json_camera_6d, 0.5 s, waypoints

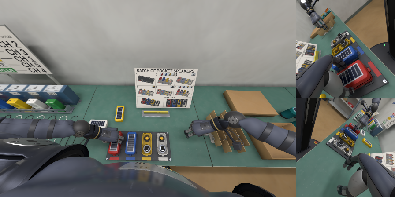R 265 215 575, 0 58 82, -100 -1 0, 52, tips 15 13 124, 24 80 126, 6 80 126, -10 40 66, -21 39 60. L -195 258 588, 0 58 81, -100 1 -1, 52, tips 14 -12 124, 24 -79 125, 6 -79 125, -10 -43 56, -22 -41 51. Base. Camera 681, 0 -58 -81
{"right": {"position": [0.265, 0.215, 0.575], "rotation": [-0.004, 0.815, -0.579, -1.000, -0.006, -0.001], "gripper": 0.052, "thumb": [0.015, 0.013, 0.124], "index": [0.024, 0.080, 0.126], "middle": [0.006, 0.080, 0.126], "ring": [-0.010, 0.040, 0.066], "little": [-0.021, 0.039, 0.060]}, "left": {"position": [-0.195, 0.258, 0.588], "rotation": [0.014, 0.812, -0.584, -1.000, 0.010, -0.010], "gripper": 0.052, "thumb": [0.014, -0.012, 0.124], "index": [0.024, -0.079, 0.125], "middle": [0.006, -0.079, 0.125], "ring": [-0.010, -0.043, 0.056], "little": [-0.022, -0.041, 0.051]}, "base": [0.000, 0.000, 0.000]}

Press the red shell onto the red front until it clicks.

{"right": {"position": [0.265, 0.215, 0.575], "rotation": [-0.004, 0.815, -0.579, -1.000, -0.006, -0.001], "gripper": 0.052, "thumb": [0.015, 0.013, 0.124], "index": [0.024, 0.081, 0.126], "middle": [0.006, 0.081, 0.125], "ring": [-0.010, 0.040, 0.066], "little": [-0.021, 0.038, 0.059]}, "left": {"position": [-0.196, 0.267, 0.601], "rotation": [0.014, 0.813, -0.583, -1.000, 0.010, -0.010], "gripper": 0.037, "thumb": [0.018, -0.050, 0.114], "index": [0.022, -0.059, 0.122], "middle": [0.006, -0.061, 0.120], "ring": [-0.010, -0.042, 0.056], "little": [-0.021, -0.041, 0.051]}, "base": [0.000, 0.000, 0.000]}
